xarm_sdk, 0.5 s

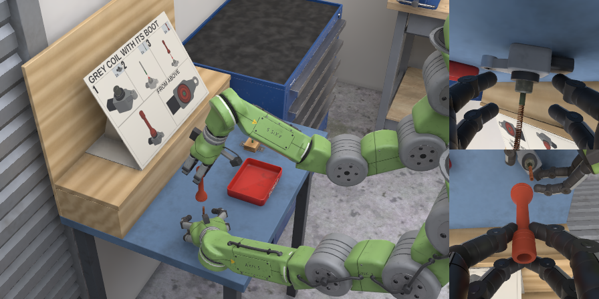R 644 -180 209, 37 -9 -93, 25 97 0, 6, tips 18 -12 146, 18 11 146, -18 5 145, -18 -5 145. L 621 -160 52, 35 -79 -51, 89 45 -10, 55, tips 18 35 147, 18 -36 147, -18 -35 146, -18 35 146. Camera 315 924 1241, 17 -75 -64, -98 -22 0
right.set_servo_cartesian([643.6, -180.1, 209.1, 179.8, 22.2, 165.6])
right.set_gripper_position(43)
right.move_thumb(18.4, -11.6, 145.8)
right.move_index(18.4, 10.9, 146.3)
right.move_middle(-18.4, 4.6, 145.1)
right.move_ring(-18.4, -4.6, 145.1)
left.set_servo_cartesian([620.5, -159.6, 52.3, -168.6, 59.0, 126.9])
left.set_gripper_position(372)
left.move_thumb(18.1, 35.5, 146.7)
left.move_index(18.4, -35.7, 147.1)
left.move_middle(-18.4, -35.3, 146.3)
left.move_ring(-18.4, 35.2, 146.3)

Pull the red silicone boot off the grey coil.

right.set_servo_cartesian([669.3, -222.8, 134.1, 179.8, 22.8, 165.6])
right.set_gripper_position(0)
right.move_thumb(18.4, 16.2, 129.2)
right.move_index(18.4, -30.1, 117.3)
right.move_middle(-18.4, -31.4, 117.8)
right.move_ring(-18.4, 31.4, 117.8)
left.set_servo_cartesian([622.2, -162.5, 51.6, -168.5, 58.9, 126.9])
left.move_index(18.4, -36.2, 146.4)
left.move_middle(-18.4, -36.2, 146.4)
left.move_ring(-18.4, 36.1, 146.4)
